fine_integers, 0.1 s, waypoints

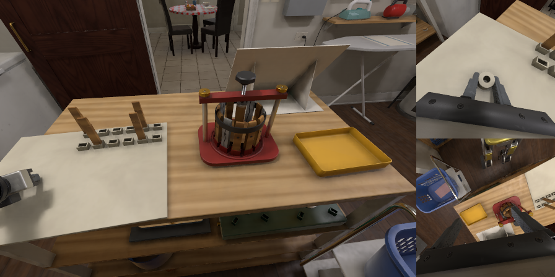R 341 -218 532, 0 0 -100, 0 100 0, 110. L 346 553 26, 60 41 -69, 56 -83 0, 30. Base. Head 5 44. Camera 122 7 462, 71 7 -70, 10 -100 0
34072,-21812,53210,4,-31408,-15,11000,34646,55267,2618,-25747,-7943,-11025,3000,0,0,0,957,7706

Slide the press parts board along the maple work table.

34118,-21662,53253,-1,-31417,-3,11000,29991,55624,2018,-25793,-8151,-10747,114,-1,-7,-2,978,7697
